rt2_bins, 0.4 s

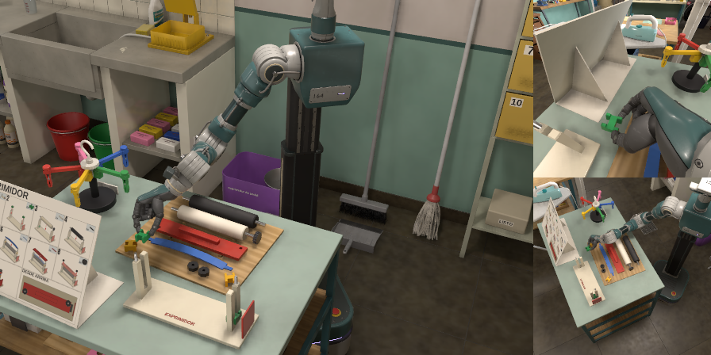R 386 -600 133, 51 -28 -81, -55 -83 -6, 13, tips 15 26 124, 16 64 125, 6 45 63, -10 42 56, -22 41 51. Base. Camera 1717 -585 1171, -81 20 -55, 23 97 2

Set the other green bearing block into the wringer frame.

0 184 122 167 128 134 121 255 128 128 128 128 128 128 128 128 128 128 128 128 128 128 128 128 128 128
